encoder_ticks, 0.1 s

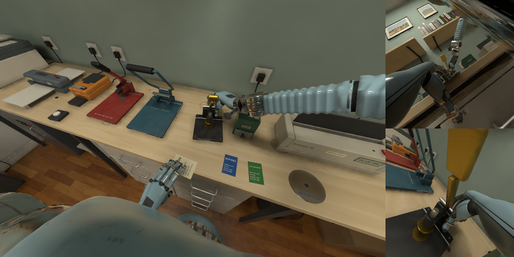R joints 95 41 -109 92 19 -16 98, 594 75 928, -1 15 -99, 75 65 9, 36, tips 17 63 127, 25 120 127, 7 110 128, -11 107 122, -28 109 106. L joints -52 -1 -3 113 141 -45 -143, 251 143 830, 70 -19 -69, -67 18 -72, 108, tips 16 -23 126, 25 -152 128, 6 -153 128, -11 -156 122, -28 -156 103. Torso joints 410. Head 19 51. Camera 113 25 1362, 60 20 -77, 32 -95 0
3127,2514,811,3097,2270,1864,3159,36,17,63,127,25,120,127,7,110,128,-11,107,122,-28,109,106,1456,2042,2019,3336,3652,1536,426,108,16,-23,126,25,-152,128,6,-153,128,-11,-156,122,-28,-156,103,410,2261,2624

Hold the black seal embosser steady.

3137,2510,799,3091,2281,1877,3157,21,17,72,126,25,111,126,7,104,126,-11,107,122,-27,109,106,1461,2052,2021,3343,3661,1523,446,108,16,-23,126,25,-154,128,6,-154,127,-11,-156,122,-28,-156,103,410,2261,2624
